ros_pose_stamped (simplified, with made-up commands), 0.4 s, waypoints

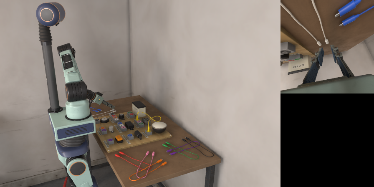R 372 456 49, 78 13 -62, -17 99 0, 30. Base. Camera -218 -1410 873, 39 85 -35, 91 -42 -1
pose: {position: {x: 0.3725, y: 0.4556, z: 0.0491}, orientation: {x: -0.077, y: 0.896, z: 0.036, w: 0.436}}
gripper: {position: 0.0298}
base: {forward: 0.0000, left: 0.0000, turn_left: 0.000}

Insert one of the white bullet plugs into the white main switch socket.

pose: {position: {x: 0.3716, y: 0.4605, z: 0.0233}, orientation: {x: -0.080, y: 0.898, z: 0.038, w: 0.431}}
gripper: {position: 0.0218}
base: {forward: 0.0000, left: 0.0001, turn_left: 0.000}
